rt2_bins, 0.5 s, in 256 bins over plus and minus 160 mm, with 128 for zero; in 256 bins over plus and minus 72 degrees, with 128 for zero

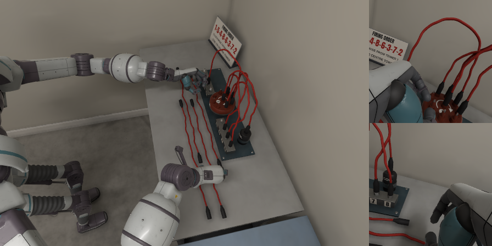R 734 -419 911, 19 19 -96, 88 -48 8, 9, tips 24 37 134, 26 80 135, 8 55 93. L 919 -24 944, 37 -72 -59, -91 -39 -10, 6, tips 24 -39 133, 26 -77 135, 9 -54 92. Base. Camera 491 -655 1835, 24 47 -85, 89 -46 0

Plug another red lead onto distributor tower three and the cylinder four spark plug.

0 104 88 114 94 148 136 235 128 128 128 128 128 128 128 128 128 97 144 118 174 132 97 243 128 128 128 128 128 128 128 128 128 128 128 128
